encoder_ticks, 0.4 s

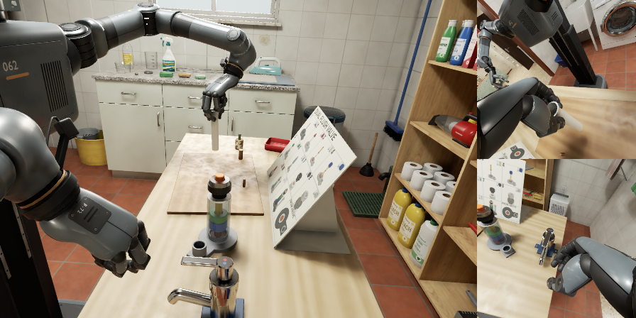R joints 60 121 -81 129 -75 33 -148, 409 -280 190, -16 36 -92, 97 -12 -21, 22, tips 17 28 124, 25 66 125, 6 66 125, -13 40 67. L joints 86 89 -87 100 140 -91 -106, 462 326 228, 1 0 -100, 65 76 1, 14, tips 16 -31 123, 25 -62 125, 6 -61 123, -13 -42 57. Torso joints 667. Base. Camera 601 -622 520, -5 91 -42, 100 8 5
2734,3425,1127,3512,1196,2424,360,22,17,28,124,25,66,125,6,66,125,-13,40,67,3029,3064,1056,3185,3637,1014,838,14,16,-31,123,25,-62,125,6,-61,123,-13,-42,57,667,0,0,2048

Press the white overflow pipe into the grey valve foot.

2734,3425,1127,3512,1195,2424,360,22,17,28,124,26,67,125,6,66,125,-13,40,67,3077,2969,1066,3280,3644,1038,880,0,18,-43,119,24,-53,122,6,-57,121,-13,-42,57,667,0,0,2048
